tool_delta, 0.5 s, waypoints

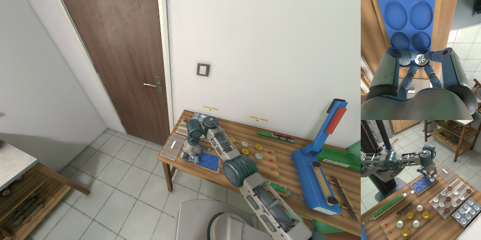R 67 686 379, 0 100 0, -92 0 -40, 33, tips 0 -27 157, 25 0 157, 0 26 157, -25 0 157. Base. Camera 723, 0 70 72, 100 0 0

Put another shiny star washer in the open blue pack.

R452470470500500501507t500497500i506500501m500504501r495500501 B500500500
